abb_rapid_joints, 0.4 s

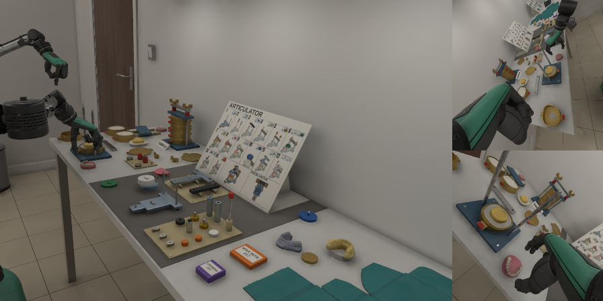R joints 111 59 -97 132 57 -74 63, 485 -133 71, 3 -10 -99, 97 23 1, 64, tips 15 7 125, 23 86 125, 6 86 125, -10 40 66, -21 39 60. L joints 131 75 -89 99 120 -83 -26, 492 298 262, 0 -1 -100, -57 82 0, 0, tips 21 -44 80, 17 -47 124, 6 -44 74, -10 -40 67, -22 -38 60. Torso joints 155. Base. Camera 118 -1457 513, 59 75 -31, 80 -60 6
T_ROB_R: MoveAbsJ [111.5,58.9,-96.8,131.7,56.7,-73.8,63.3], vmax, fine, tool0;
T_ROB_R: g_MoveTo 63.9;
T_ROB_R: Set_thumb [14.8,7.4,124.8];
T_ROB_R: Set_index [23.4,86.4,125.4];
T_ROB_R: Set_middle [6.4,86.2,125.2];
T_ROB_R: Set_ring [-10.1,40.1,66.0];
T_ROB_R: Set_little [-21.4,39.1,59.6];
T_ROB_L: MoveAbsJ [131.4,75.4,-89.4,98.7,119.5,-82.7,-26.5], vmax, fine, tool0;
T_ROB_L: g_MoveTo 0.0;
T_ROB_L: Set_thumb [21.0,-44.1,80.2];
T_ROB_L: Set_index [17.4,-46.7,124.2];
T_ROB_L: Set_middle [6.0,-43.7,74.2];
T_ROB_L: Set_ring [-10.3,-40.2,66.5];
T_ROB_L: Set_little [-22.2,-38.5,59.9];
Set_torso [155.0];
Set_base [0.0,0.0,0.0];

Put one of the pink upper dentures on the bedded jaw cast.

T_ROB_R: MoveAbsJ [110.9,58.8,-99.7,131.6,53.7,-71.9,64.7], vmax, fine, tool0;
T_ROB_R: g_MoveTo 63.8;
T_ROB_R: Set_thumb [14.8,7.7,124.8];
T_ROB_R: Set_index [23.4,86.6,125.4];
T_ROB_R: Set_middle [6.4,86.4,125.2];
T_ROB_R: Set_ring [-10.5,40.2,66.0];
T_ROB_R: Set_little [-20.6,39.1,59.7];
T_ROB_L: MoveAbsJ [131.7,75.3,-89.3,98.6,119.6,-82.9,-26.4], vmax, fine, tool0;
T_ROB_L: Set_index [16.9,-48.3,124.9];
T_ROB_L: Set_middle [6.0,-44.1,74.3];
T_ROB_L: Set_ring [-10.3,-40.2,66.4];
T_ROB_L: Set_little [-22.1,-38.5,59.8];
Set_torso [153.8];
Set_base [0.0,-0.1,0.0];
